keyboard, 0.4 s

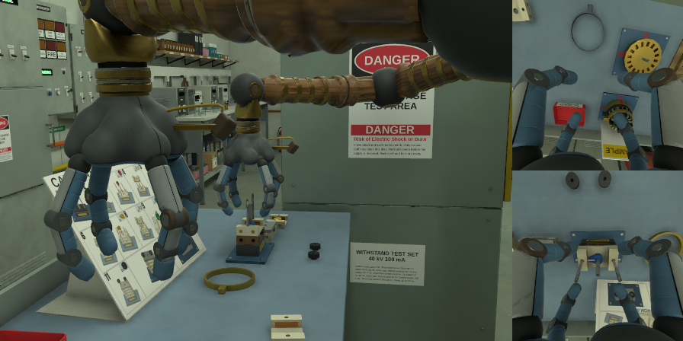R -20 308 1300, 1 100 0, -83 0 -55, 100, tips 0 -60 179, 60 0 179, 0 60 179, -60 0 179. L -145 195 599, 0 100 0, 68 0 -73, 99, tips 0 59 179, 60 0 179, 0 -59 179, -59 0 179. Camera 1274, 0 17 99, 100 2 0

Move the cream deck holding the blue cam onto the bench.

R> f39
